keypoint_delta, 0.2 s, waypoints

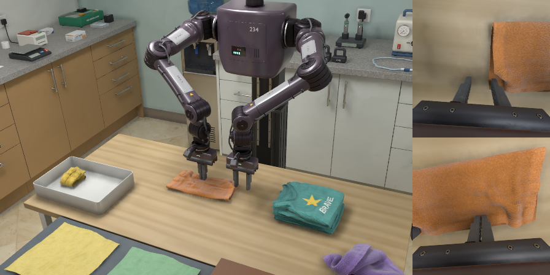R -63 966 1474, 1 100 0, -88 1 47, 2. L 86 970 1408, -1 100 0, -88 -1 47, 38. Base. Camera 985, -2 47 88, 100 5 0

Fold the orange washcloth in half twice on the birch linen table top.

R493502504503500498495499502 L500502500501499500501499500 B500500500
